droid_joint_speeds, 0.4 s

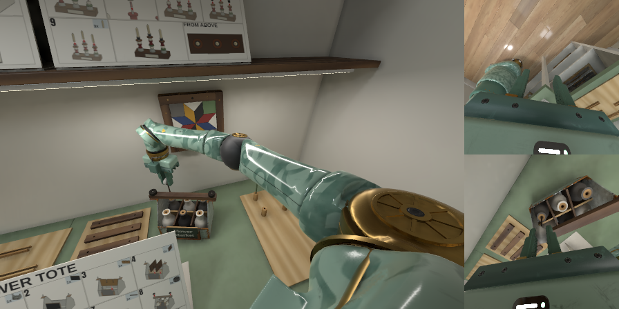R joints 83 20 -76 49 -141 110 -126, 614 -213 1023, 0 0 -100, -88 -47 0, 19. L joints 98 93 -106 98 -120 94 -109, 343 558 1014, 0 1 -100, 100 6 0, 48. Torso joints 408. Base. Head -45 34. Camera 106 -62 1464, 59 -59 -56, -71 -71 0

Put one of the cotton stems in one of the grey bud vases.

[-0.04, -0.01, 0.00, -0.02, 0.01, -0.05, 0.01, 0.85, 0.00, 0.00, 0.00, 0.00, 0.00, 0.00, 0.00, 0.56, 0.000, 0.000, 0.000, 0.000, 0.00, 0.00]
